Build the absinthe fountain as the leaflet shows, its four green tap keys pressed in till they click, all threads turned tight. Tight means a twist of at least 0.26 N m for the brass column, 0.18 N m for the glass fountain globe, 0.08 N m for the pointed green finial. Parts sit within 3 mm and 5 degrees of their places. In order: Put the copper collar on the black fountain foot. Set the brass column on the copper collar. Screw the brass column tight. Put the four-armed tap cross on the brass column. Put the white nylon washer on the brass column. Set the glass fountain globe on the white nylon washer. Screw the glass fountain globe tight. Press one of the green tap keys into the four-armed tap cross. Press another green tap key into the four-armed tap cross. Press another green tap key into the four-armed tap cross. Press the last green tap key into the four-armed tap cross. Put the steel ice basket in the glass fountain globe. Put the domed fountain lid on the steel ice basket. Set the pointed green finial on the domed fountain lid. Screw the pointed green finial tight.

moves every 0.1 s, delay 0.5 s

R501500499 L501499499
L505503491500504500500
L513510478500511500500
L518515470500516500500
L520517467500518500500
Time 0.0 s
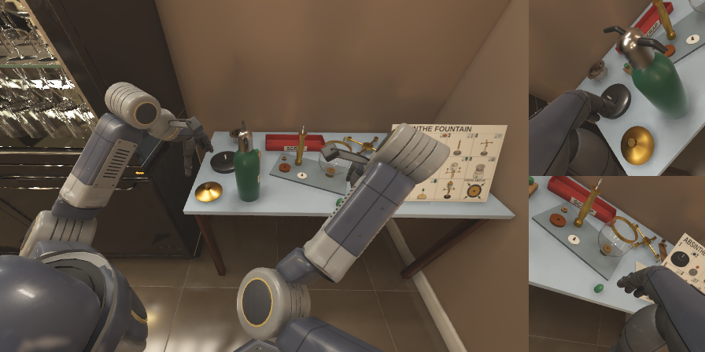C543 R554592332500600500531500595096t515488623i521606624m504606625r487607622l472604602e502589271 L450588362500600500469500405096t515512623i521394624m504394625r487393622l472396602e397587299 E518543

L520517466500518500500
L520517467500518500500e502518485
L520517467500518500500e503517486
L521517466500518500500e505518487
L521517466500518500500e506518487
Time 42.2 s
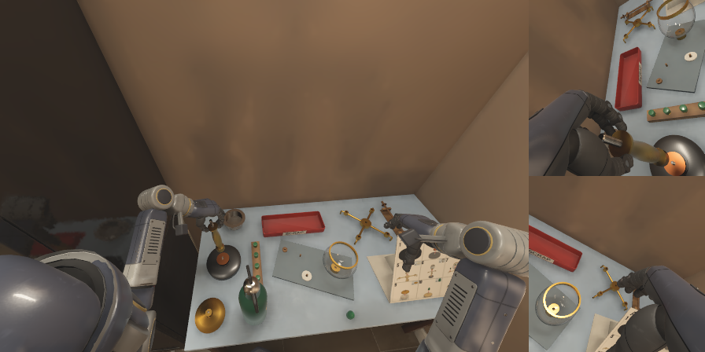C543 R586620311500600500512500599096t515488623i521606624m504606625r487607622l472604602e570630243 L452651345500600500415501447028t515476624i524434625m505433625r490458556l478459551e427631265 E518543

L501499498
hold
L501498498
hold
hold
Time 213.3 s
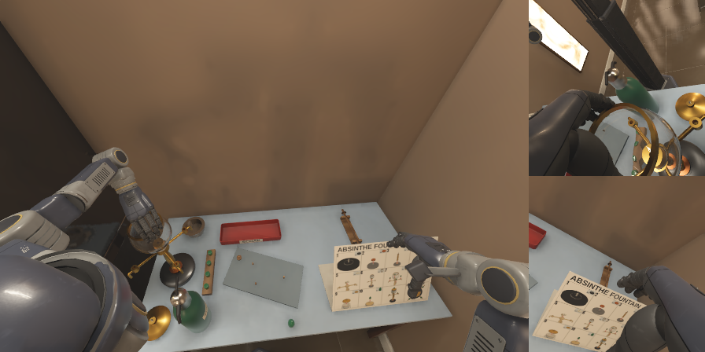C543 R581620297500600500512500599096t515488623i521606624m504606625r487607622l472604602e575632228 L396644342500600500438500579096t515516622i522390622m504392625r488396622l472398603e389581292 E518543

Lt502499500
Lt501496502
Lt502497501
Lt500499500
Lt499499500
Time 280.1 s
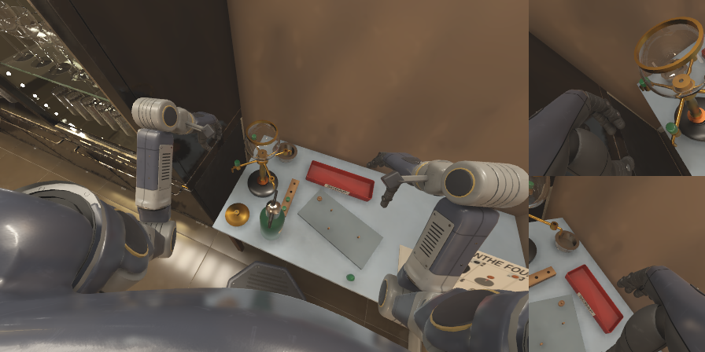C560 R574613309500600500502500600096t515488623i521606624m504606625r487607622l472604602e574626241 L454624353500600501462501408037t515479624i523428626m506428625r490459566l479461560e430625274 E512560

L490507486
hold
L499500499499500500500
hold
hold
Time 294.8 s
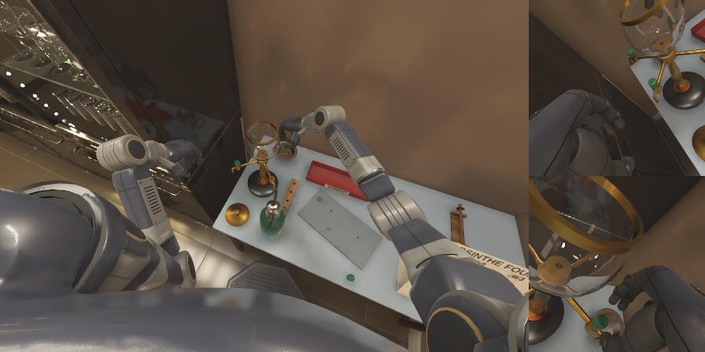C560 R522648374496600502438496578036t515521624i523572626m506572625r490540564l478539559e572605283 L440632334500600500460500408037t515479624i523428626m506428625r490459566l479461560e443630255 E512560

R540523479500493500500e515510479
R536527478500493500500
R531530476500492499500
R522534473499492499500
R511537471499493499500
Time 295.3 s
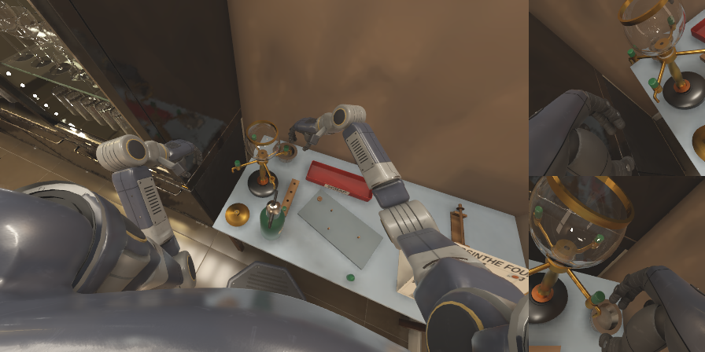C560 R534645367497600501431497572040t515520624i523574626m506574625r490540566l479539559e579608277 L440632334500600500460500408037t515479624i523428626m506428625r490459566l479461560e443630255 E512560

R497538471500493499500
R486537472500493499500
R476534474500493499500
R470531476500493499500
R465529478500493499500
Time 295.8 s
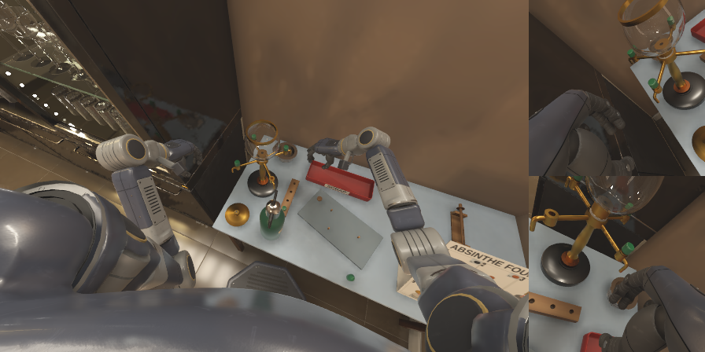C560 R552661354497600500421498562040t515520624i523574626m506574625r490540566l479539559e583614264 L440631334500600500460500408037t515479624i523428626m506428625r490459566l479461560e442630256 E512560

R464527479500493500500e489505494
R464524481500493500500e491503497
R466522482500494500500
R471519484500494500500
R477515487501496500500
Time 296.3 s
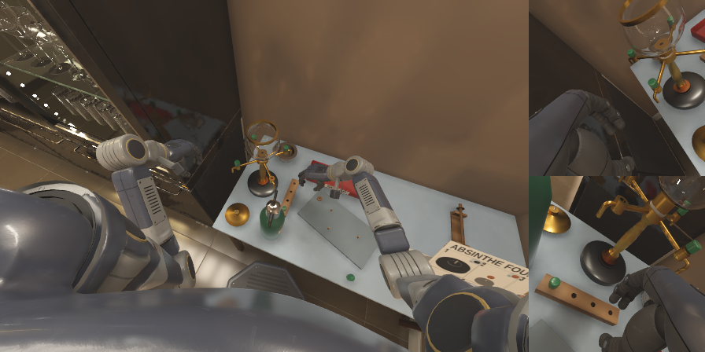C560 R544681340499600500414499551040t515520624i523574626m506574625r490540566l479539559e577622254 L440631334500600500460500408037t515479624i523428626m506428625r490459566l479461560e442630256 E512560

R487508493501498500500
R496503497
hold
R501499499
R501501499t500504500i500495500m500496500
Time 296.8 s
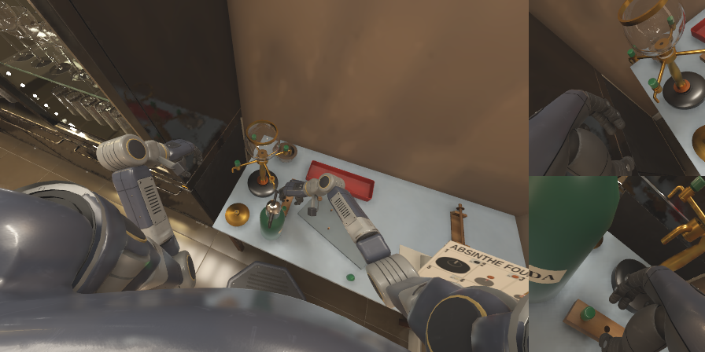C560 R526694331499600499408500540040t515520624i523574626m506574625r490540566l479539559e571624252 L440631334500600500460500408037t515479624i523428626m506428625r490459566l479461560e443630256 E512560

R501511498t500505500
R501521498i500495500m500496500
R500524498t500504500i500494500m500496500
R500520499t500503500i500494500m500496500
R500514499t500503500i500494500m500496500
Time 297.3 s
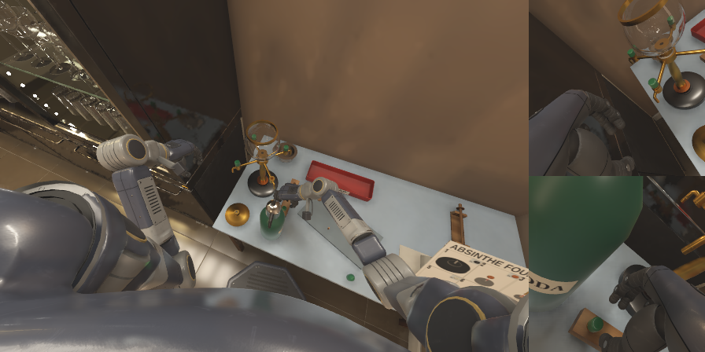C560 R521697329500600500407500538040t515520624i523574626m506574625r490540566l479539559e570625252 L440631334500600500460500408037t515479624i523428626m506428625r490459566l479461560e443630256 E512560

R501508499t500504500i500494500m500496500
R501503499t500504500i500494500m500496500
Rt500504500i500494499m500496500
R500500499t500504500i500500499m500495500
Rt500499500m500495500
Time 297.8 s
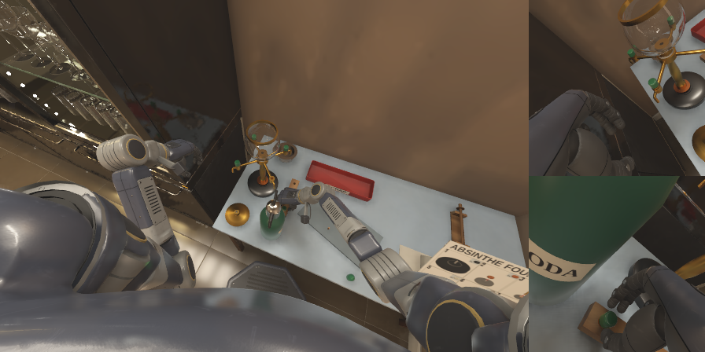C560 R521707328500600500407500537026t515526624i523566626m506568625r490540566l479539559e568624255 L440631334500600500460500408037t515479624i523428626m506428625r490459566l479461560e443630256 E512560

Rm500495500
Rt500506498i499497499m500499499
Rt501517495i499493498m500496497r500501498l500500498
Rt501516496r500500497
Rt501516496i499492498m499494498l500500497
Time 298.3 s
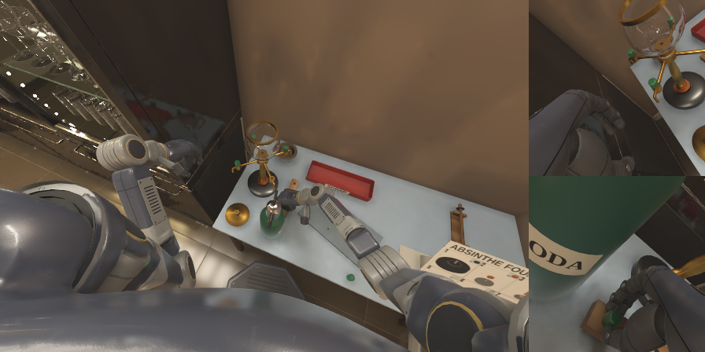C560 R521710328500600500407500538016t515530625i524560626m506561625r490540566l479539559e567624256 L440631334500600500460500408037t515479624i523428626m506428625r490459566l479461560e443630256 E512560

Rt502517495i498490497m499492497r500500497
R500498499t502518494i498489496m499491496r500500497l501500498
R500491499r500500497l501501498
R502483499r500500497l500501498
R509479499500504500500m500493497l500500498
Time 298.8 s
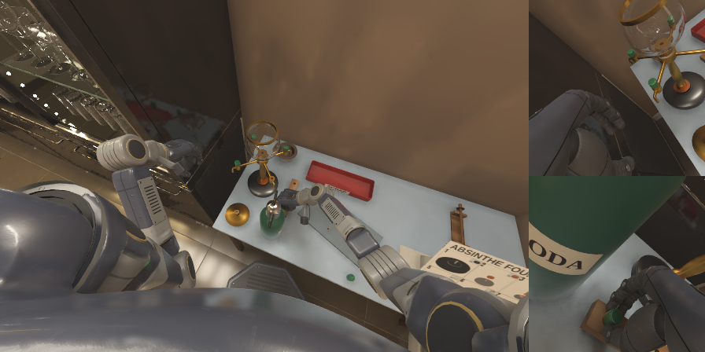C560 R521710328500600500407500538014t515532624i524560625m507560625r490541564l479539558e567624256 L440631334500600500460500408037t515479624i523428626m506428625r490459566l479461560e443630256 E512560

R517478498500507500500r499501497l500500498
R528479497500511500500
R537479497500514500500t503520493i498489496l500501498e500505474
R542479497499515500500t503523492i498487496m500491496r500501499
R545479497499515500500t503525490i497486495m500490495l500501499
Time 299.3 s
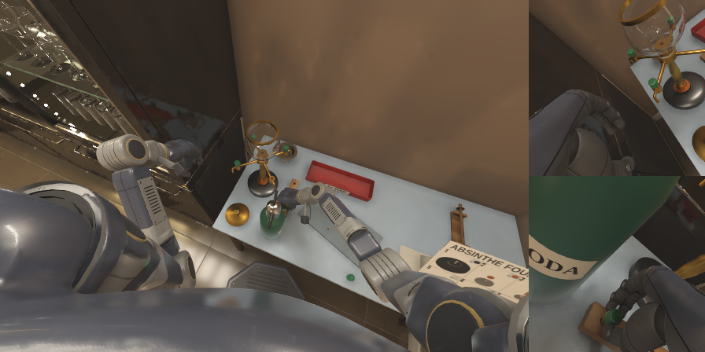C560 R522706328500600500407500537012t515532624i524560625m505559624r491540560l479540554e568624254 L440631334500600500460500408037t515479624i523428626m506428625r490459566l479461560e443630256 E512560

R546480497500516500500t503526489i497485494m500489494r500502499
R545480498500516499500m500489495
R544478499500516499500
R543476501500516500500
R540473504499516500500t503522492i497486495m499490496
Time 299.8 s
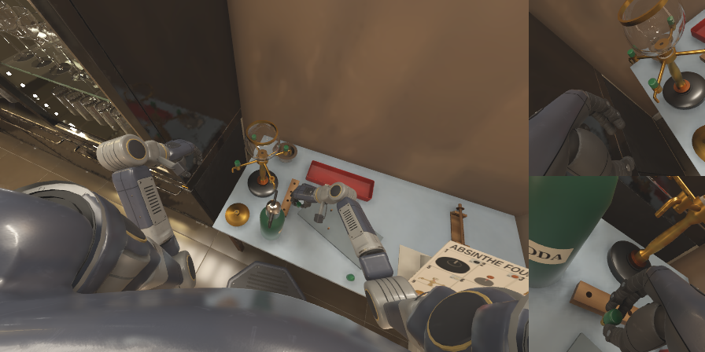C560 R538694327499600500418499557012t515532624i524560625m506559625r490541557l478541552e568627240 L440631334500600500460500408037t515479624i523428626m506428625r490459566l479461560e443630256 E512560

R536468507499517500500t503520493i497488495m499492496
R529463513500517499500t503517494i498489496m499493497
R519460517500516499500
R507459521500516500500
R497459524500517500500e520493517
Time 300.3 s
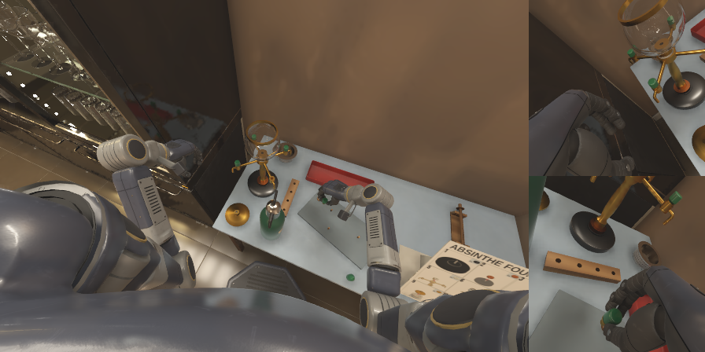C560 R563682327499600501440499580012t515533624i524560625m507559625r490543556l478542551e563629233 L440632334500600500460500408037t515479624i523428626m506428625r490459566l479461560e443630256 E512560

R486461524500518500500
R477464522500518500500
R468470518500517500500
R460476512501518500500t503520493i497487495m500492496
R454482506501518500500t503522492i497486495m500491496
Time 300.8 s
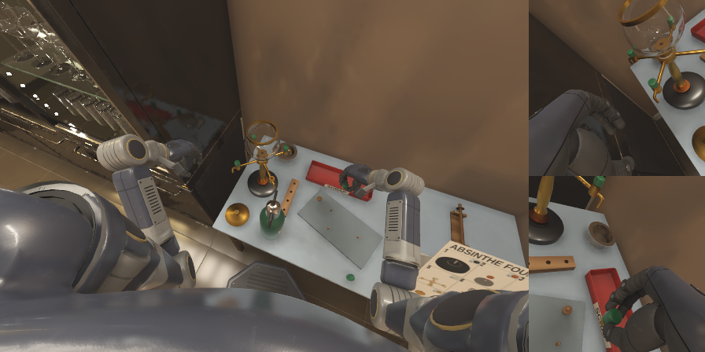C560 R576662335500600500468500595012t515533624i524560625m506559625r490543556l478542551e570627238 L440631334500600500460500408037t515479624i523428626m506428625r490459566l479461560e442630256 E512560

R452488501500518501500t503524491i497485494m499490495
R451494497500518501500t503526490i497484494
R451499495500518500500
R451502493500518500500m500490495
R452503491500518500500e483493526
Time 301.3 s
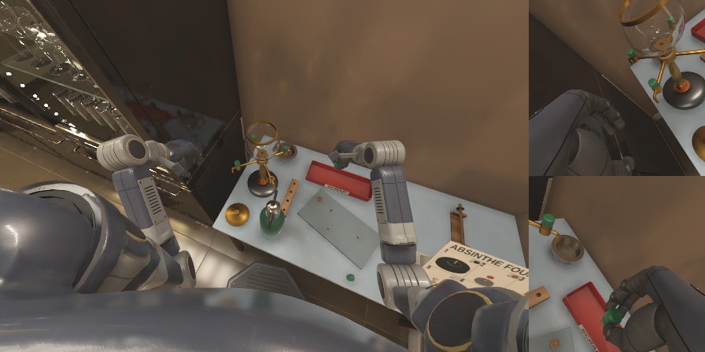C560 R565645346500600500497500600012t515533624i524560625m506559625r490543556l478542551e574624250 L440631334500600500460500408037t515479624i523428626m506428625r490459566l479461560e443630256 E512560

R452503491500519500500e480490528
R452504492500519501500e473489528
R455505492500517501500e470489524
R461506492500515500500e471489519
R472510494500511500500e477492512
